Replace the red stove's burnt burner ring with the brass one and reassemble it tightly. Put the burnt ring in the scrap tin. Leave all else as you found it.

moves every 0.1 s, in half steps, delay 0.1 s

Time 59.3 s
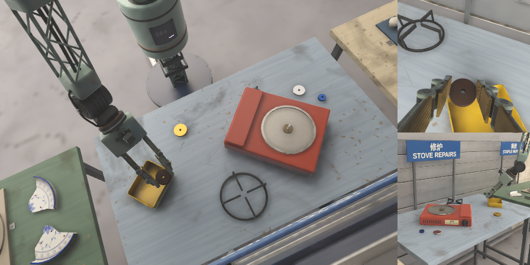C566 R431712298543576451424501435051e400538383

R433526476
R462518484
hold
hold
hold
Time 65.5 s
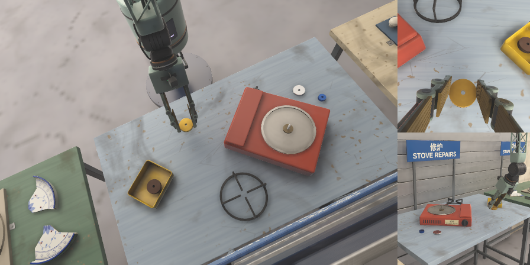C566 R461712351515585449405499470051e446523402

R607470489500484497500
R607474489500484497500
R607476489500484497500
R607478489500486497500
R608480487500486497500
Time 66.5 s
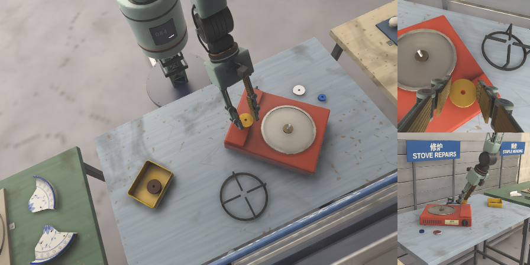C566 R519699346527585455415500447051e471518421

R608480487498484496500
R608486487498486496500
R605500488497486498500
R594512489497486498500
R563524490
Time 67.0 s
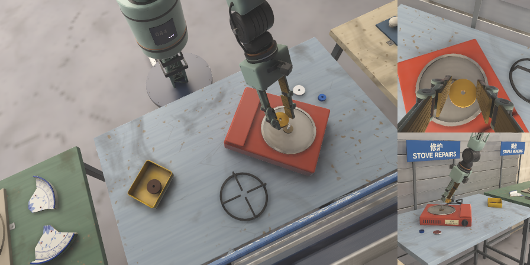C566 R548697343533585459423499437051e482523423

R526530495500496497500
R507522498
hold
R497502500
hold
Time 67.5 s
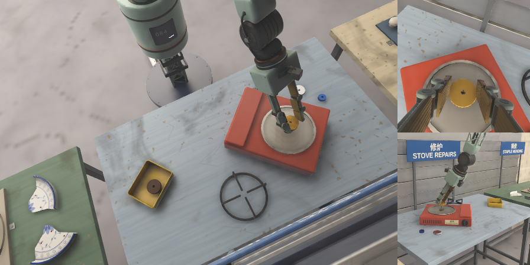C566 R551701342535584459424500435051e485526420

hold
hold
R501502498
R502506497
R502516497
R501522498
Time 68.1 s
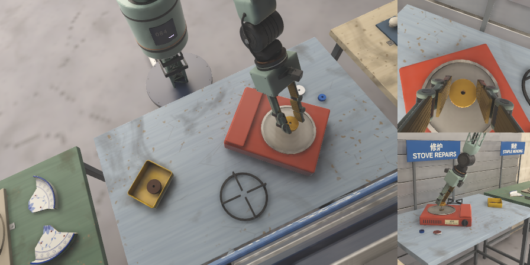C566 R551703342534585460424500435051e486528419

R500526500498500499500
R499528502
R499526502
R500522500
R500510500
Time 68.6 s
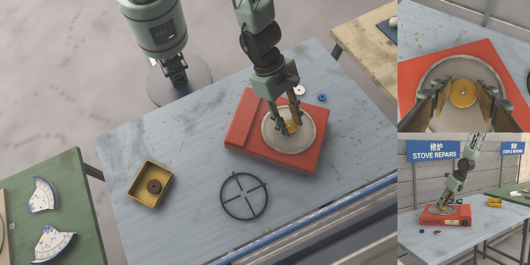C566 R551710342535584459424500435051e489533416

hold
hold
R500502500500500500516
hold
hold
hold
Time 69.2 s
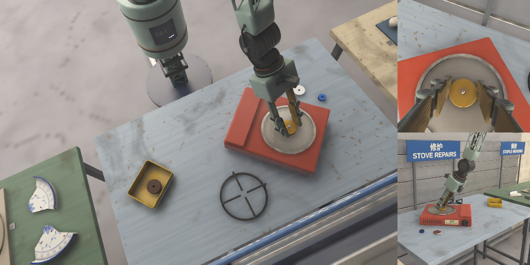C566 R551710342535584459424500435064e489533415

hold
hold
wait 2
R502468501
R504440508
R514442541498494499500
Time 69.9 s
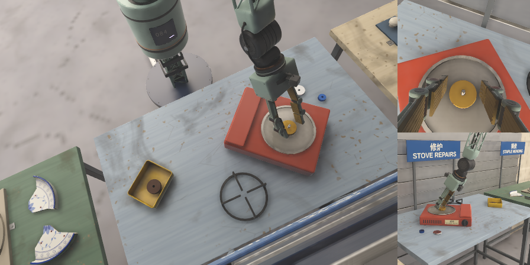C566 R552704342535584459424500435067e487528419

R528474575497490498500
R538494595495490496500
R539502600496488495500
R539508600498488496500
R537514599498488496500
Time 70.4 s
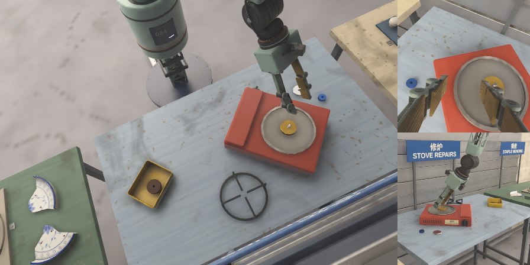C566 R561701366541581459430500429067e492523432

R538522598498486496500
R537536594499486494500
R532554583499486494500
R526570571498488496500
R516578545498490496500
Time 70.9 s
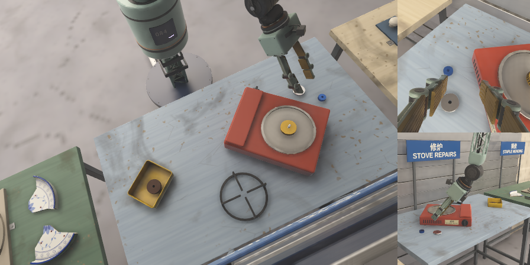C566 R569712389548578461438499421067e508531438

R507572523501492496500
R501544508501494496500
R500516503501496498500
hold
hold
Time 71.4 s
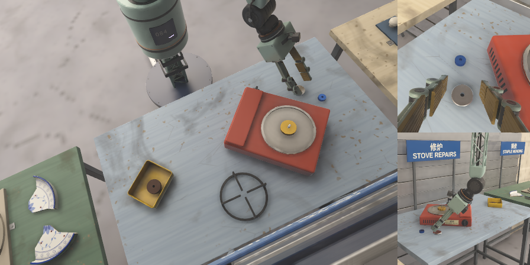C566 R570722393552577463441500419067e514540433

R500516497
R500528497
R501532498
R500524500
hold
